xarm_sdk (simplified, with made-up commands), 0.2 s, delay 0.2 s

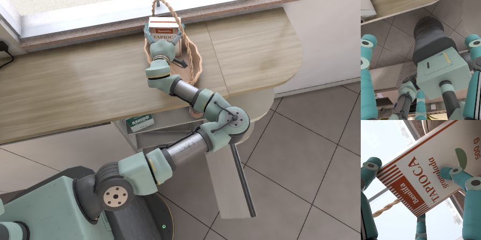R 498 -589 1217, 82 -49 -28, 32 82 -49, 113, tips 0 -75 147, 37 22 147, -65 39 147. L 314 -19 1572, 0 0 -100, 0 -100 0, 142, tips 0 82 147, 71 -41 147, -71 -41 147. Camera -118 -344 1956, 35 -16 -92, -47 -88 -2
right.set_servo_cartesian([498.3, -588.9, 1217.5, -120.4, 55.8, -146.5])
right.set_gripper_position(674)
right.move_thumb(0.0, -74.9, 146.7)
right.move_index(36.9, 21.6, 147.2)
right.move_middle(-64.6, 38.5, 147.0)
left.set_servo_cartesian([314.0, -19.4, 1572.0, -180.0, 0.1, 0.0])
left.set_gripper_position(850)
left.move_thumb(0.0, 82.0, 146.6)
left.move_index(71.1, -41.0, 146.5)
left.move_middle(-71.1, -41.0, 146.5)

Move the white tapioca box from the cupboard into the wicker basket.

right.set_servo_cartesian([498.1, -588.6, 1217.7, -120.4, 56.0, -146.5])
right.set_gripper_position(650)
right.move_thumb(0.0, -73.9, 147.1)
right.move_index(36.7, 21.6, 147.2)
right.move_middle(-63.5, 36.7, 147.5)
left.set_servo_cartesian([313.9, -19.4, 1572.0, -180.1, 0.0, 0.0])
